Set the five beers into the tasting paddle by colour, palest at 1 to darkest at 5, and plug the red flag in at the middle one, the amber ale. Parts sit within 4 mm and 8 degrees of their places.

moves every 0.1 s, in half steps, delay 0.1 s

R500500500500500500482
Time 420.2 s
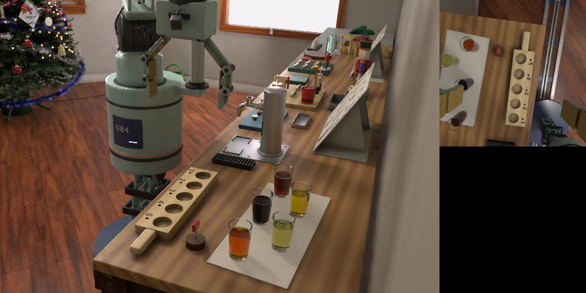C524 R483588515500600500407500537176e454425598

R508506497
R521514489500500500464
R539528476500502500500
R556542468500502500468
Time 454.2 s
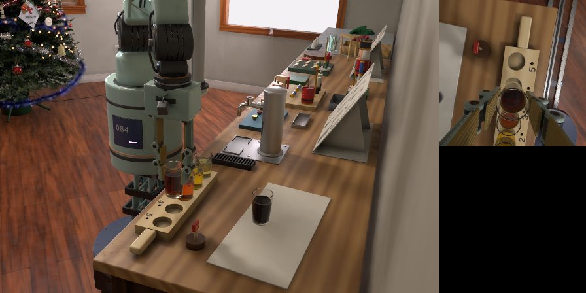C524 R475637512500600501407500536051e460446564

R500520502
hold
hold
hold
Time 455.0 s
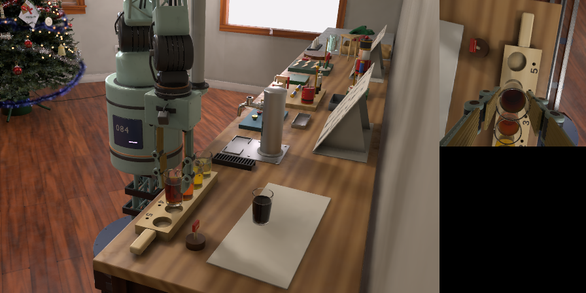C524 R476642513500600500406500535051e462449560

R500528498
R498524500
R500522500
R500522500
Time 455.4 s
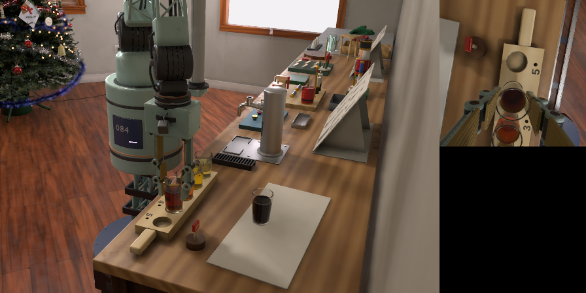C524 R475648512500600500406500535051e463453555

R500512502
hold
hold
hold
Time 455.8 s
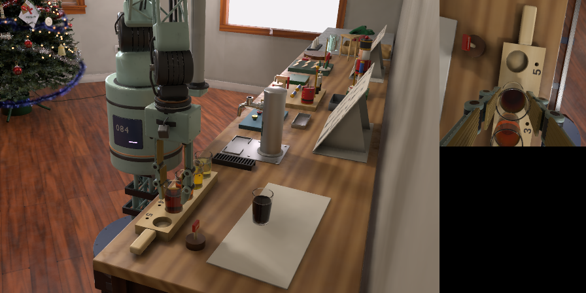C524 R475650513500600500406500535051e463455553

R500502500500500500528
hold
hold
hold
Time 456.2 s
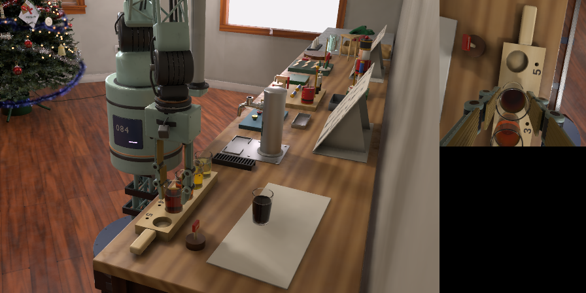C524 R475650513500600500406500535057e463455553

hold
hold
R500490498
R500472500
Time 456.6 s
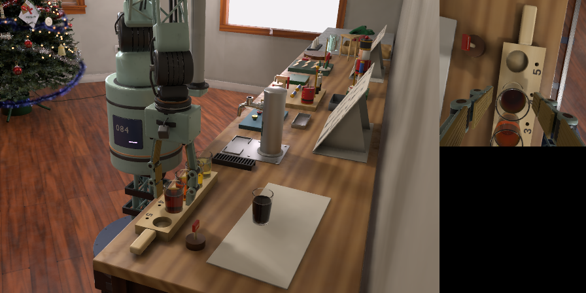C524 R475650513500600500406500535080e463455553

R502448500
R504426499
R512414498500502500500
R524414499
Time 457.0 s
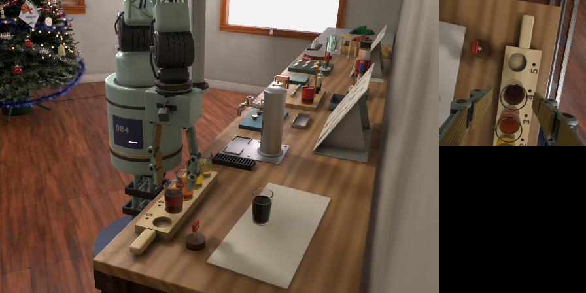C524 R476637512500600499407501535080e461448561

R540434499502504502500
R556464496
R574494494502502500500
R590514492502504500500
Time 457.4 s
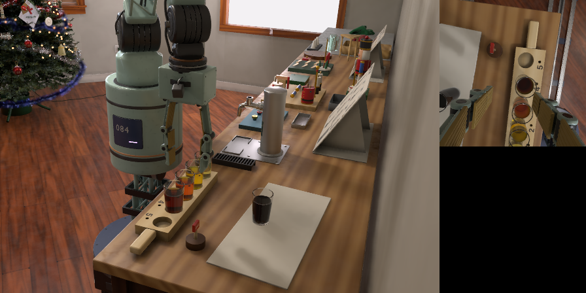C524 R486625512500600499407500538080e463441572

R600524492
R604526492500502498500
R602524494499502496500
R604524494499504496500
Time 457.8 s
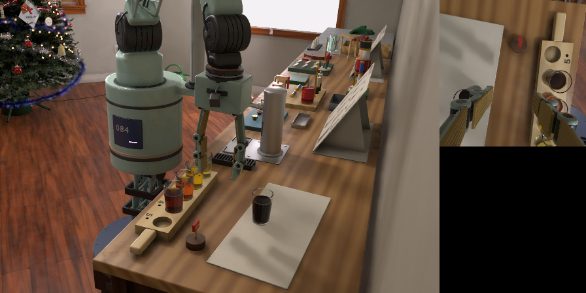C524 R507630510498600501408498540080e477447569

R600524492
R594524493499502496500
R578518495497502496500
R556514496497502496500
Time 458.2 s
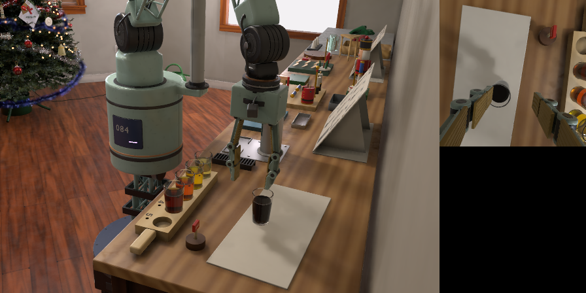C524 R529634508498600501409498542080e491454567

R532508498
hold
hold
hold
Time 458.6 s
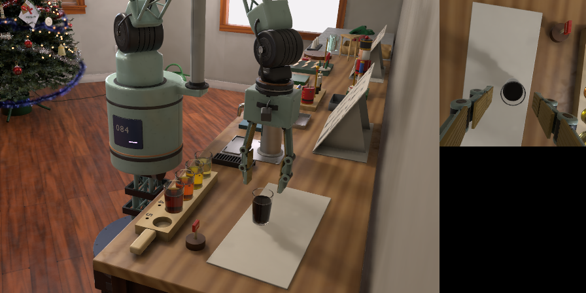C524 R535636508499600500410499543080e496457567

R500500500
R500508500
R500524500
R500544500500500500490
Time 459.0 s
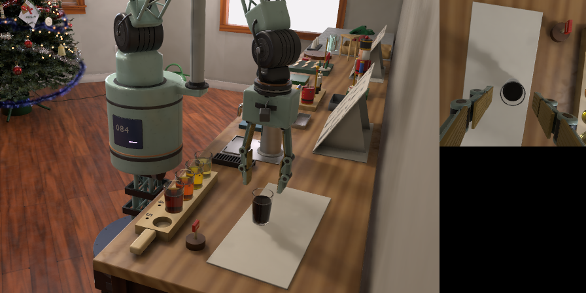C524 R534637508500600500410500543080e496457567

R498558500
R500558498
R500548500
R500528500
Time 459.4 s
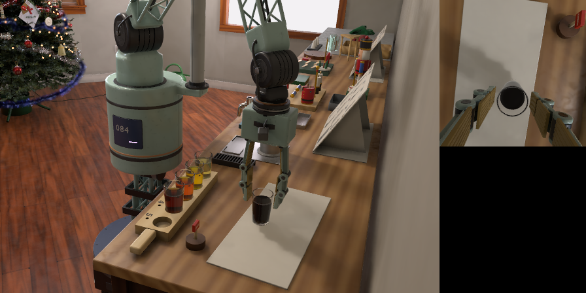C524 R534649508499600500410499543070e499464561

hold
hold
hold
R500500500500500498476
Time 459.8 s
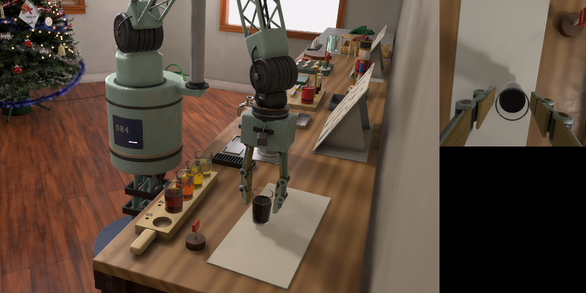C524 R534651508500600500410500543070e500466559

hold
hold
hold
hold
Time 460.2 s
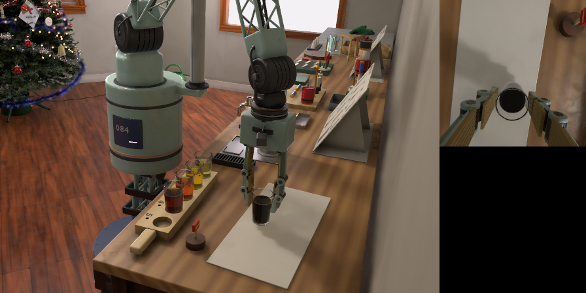C524 R534651508500600500410500543053e500466559

hold
hold
R500500500500500500493
hold
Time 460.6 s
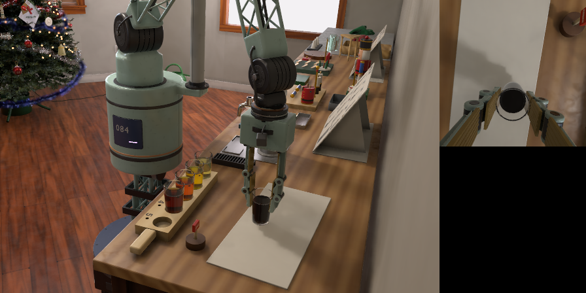C524 R534652508500600500410500543051e500466559

hold
hold
hold
hold
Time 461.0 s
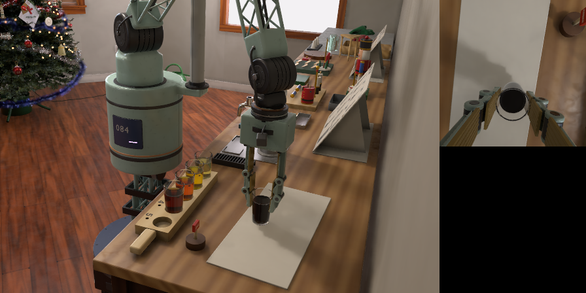C524 R534652508500600500410500543051e500466559

R500500500500500500504
hold
hold
R500480500
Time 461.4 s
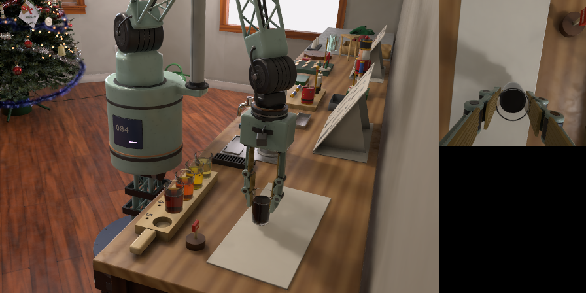C524 R534652508500600500410500543051e500466559

R496460499
R475438495500498500500
R452428490
R428428488502498502500
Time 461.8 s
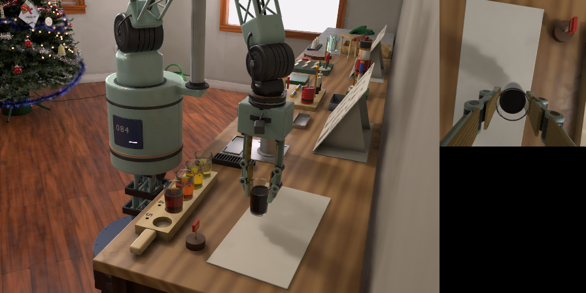C524 R531642507500600499409501542051e496461563

R413440484502498502500
R405456481502498502500
R399460482500498502500
R399466482500498502500
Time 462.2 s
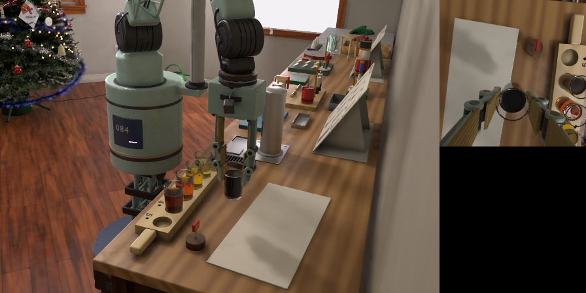C524 R511629504502600500409501540051e481450566

R399468482501498504500
R397470482
R399470482501498504500
R407474482501496504500
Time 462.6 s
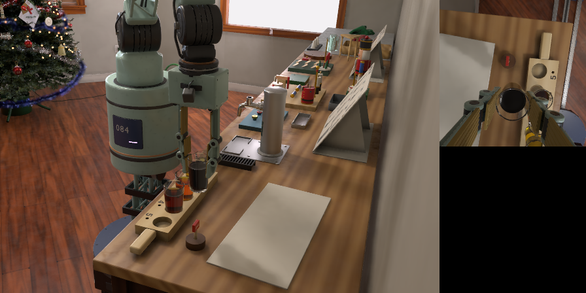C524 R489622500502600500408501539051e466444567

R419490485
R436522487499498504500
R452552490
R471578494501498504500
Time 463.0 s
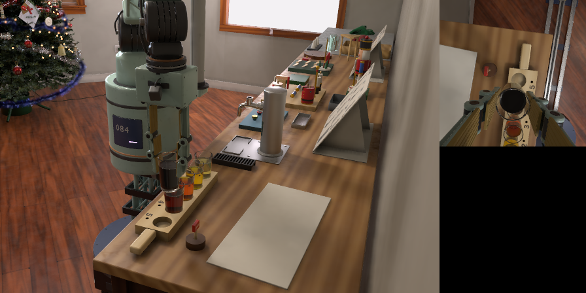C524 R473623497501600500407501537051e456443566

R483586496500498502500
R492572497498498502500
R496546501
R502520502498498500500
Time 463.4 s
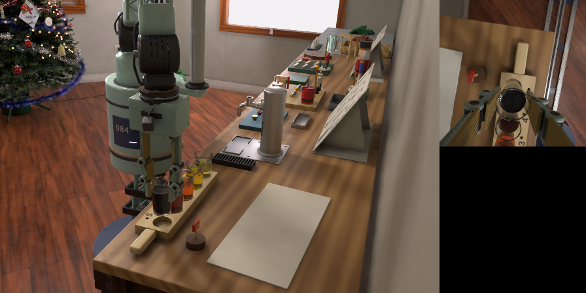C524 R469640496500600500407500536051e456452555

R500508502
R500500500
hold
hold
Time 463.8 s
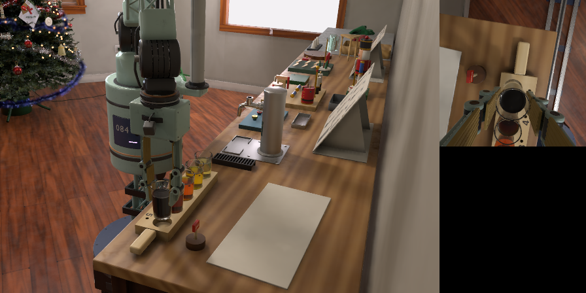C524 R469641496500600500406500535051e456454553

hold
R500510500
R500522500
R500528498
